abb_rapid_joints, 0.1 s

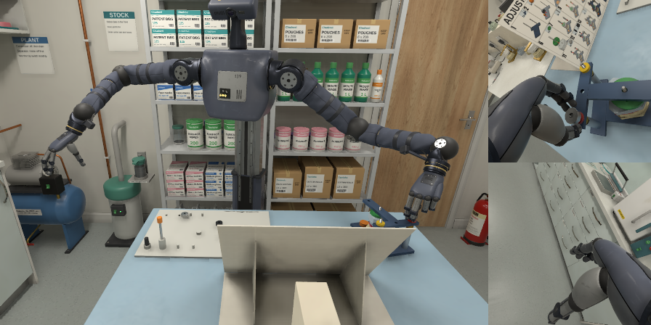R joints -4 86 -18 101 -131 43 -123, 475 -540 185, 0 0 -100, 91 -42 0, 96, tips 15 -12 123, 21 106 124, 4 106 125, -13 107 122, -28 104 102. L joints -15 50 49 64 79 -86 -75, 306 677 142, -1 -1 -100, -90 43 1, 28, tips 14 -25 125, 24 -68 126, 6 -67 126, -10 -43 56, -22 -42 51. Torso joints 920. Base. Camera 1217 436 615, -88 -30 -37, -33 94 1
T_ROB_R: MoveAbsJ [-4.1,86.3,-17.7,100.7,-130.7,43.3,-123.4], vmax, fine, tool0;
T_ROB_R: g_MoveTo 96.0;
T_ROB_R: Set_thumb [15.0,-12.0,123.1];
T_ROB_R: Set_index [21.1,105.7,124.2];
T_ROB_R: Set_middle [4.0,106.2,125.3];
T_ROB_R: Set_ring [-12.5,106.7,121.6];
T_ROB_R: Set_little [-28.2,104.4,102.2];
T_ROB_L: MoveAbsJ [-14.7,50.3,48.9,64.4,78.7,-86.0,-75.1], vmax, fine, tool0;
T_ROB_L: g_MoveTo 27.9;
T_ROB_L: Set_thumb [14.1,-24.7,124.7];
T_ROB_L: Set_index [23.8,-67.7,125.6];
T_ROB_L: Set_middle [6.5,-67.4,125.7];
T_ROB_L: Set_ring [-10.0,-43.0,55.7];
T_ROB_L: Set_little [-21.7,-41.8,51.0];
Set_torso [920.3];
Set_base [0.0,0.0,0.0];

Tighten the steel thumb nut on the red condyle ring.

T_ROB_R: MoveAbsJ [-4.0,86.1,-17.6,100.6,-130.7,43.5,-123.7], vmax, fine, tool0;
T_ROB_R: Set_thumb [14.9,-11.9,123.1];
T_ROB_L: MoveAbsJ [-19.9,41.4,54.6,80.4,66.3,-74.4,-45.2], vmax, fine, tool0;
T_ROB_L: g_MoveTo 34.7;
T_ROB_L: Set_thumb [14.7,-21.5,124.7];
T_ROB_L: Set_index [23.9,-71.5,125.5];
T_ROB_L: Set_middle [6.5,-70.9,125.6];
T_ROB_L: Set_ring [-10.0,-40.3,60.9];
T_ROB_L: Set_little [-21.3,-39.7,54.6];
